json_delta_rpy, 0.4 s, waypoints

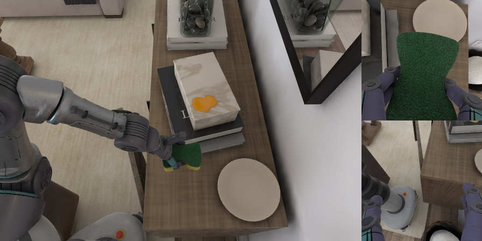R 298 -48 235, -20 71 -68, 95 30 3, 83, tips 0 -50 96, 8 49 97, -8 49 97. L 355 262 179, 57 5 -82, 8 -100 0, 28, tips 0 20 95, 8 -20 97, -8 -19 96. Camera 361 59 723, -2 49 -87, 100 2 -1

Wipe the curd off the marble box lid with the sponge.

{"right": {"position": {"x": 0.0, "y": 0.2, "z": 0.0}}, "left": {"position": {"x": 12.0, "y": 36.0, "z": 25.5}, "rotation": {"roll": -0.3, "pitch": -0.2, "yaw": 7.3}, "grip": 0.15, "thumb": {"thumb_x": 0.0, "thumb_y": -13.2, "thumb_z": -4.1}, "index": {"index_x": 0.0, "index_y": 11.8, "index_z": -3.0}, "middle": {"middle_x": 0.0, "middle_y": 10.8, "middle_z": -3.0}}}
